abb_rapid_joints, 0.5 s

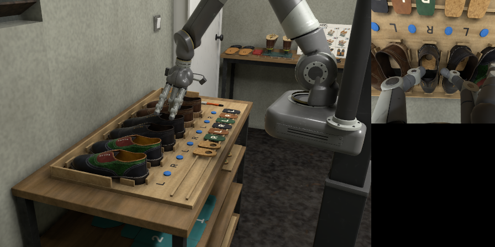R joints -10 26 -12 117 7 33 -125, 577 0 146, 16 4 -99, -20 98 0, 36, tips 0 -31 176, 30 124 157, 0 28 178, -30 125 157. Torso joints 852. Base. Camera -135 1151 641, 46 -80 -39, -86 -50 2
MoveAbsJ [-9.5,26.3,-12.3,117.1,7.5,33.4,-124.6], vmax, fine, tool0;
g_MoveTo 35.8;
Set_thumb [0.0,-30.7,176.0];
Set_index [30.3,124.5,157.0];
Set_middle [0.0,28.5,178.3];
Set_ring [-30.3,125.1,156.6];
Set_torso [851.8];
Set_base [0.0,0.0,0.0];

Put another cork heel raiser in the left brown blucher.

MoveAbsJ [-21.8,32.8,-16.7,111.2,-7.5,63.1,-118.9], vmax, fine, tool0;
g_MoveTo 37.5;
Set_thumb [0.0,-31.2,175.9];
Set_index [30.3,125.0,156.5];
Set_middle [0.0,29.0,178.2];
Set_ring [-30.3,125.0,156.7];
Set_base [-0.1,0.0,0.0];
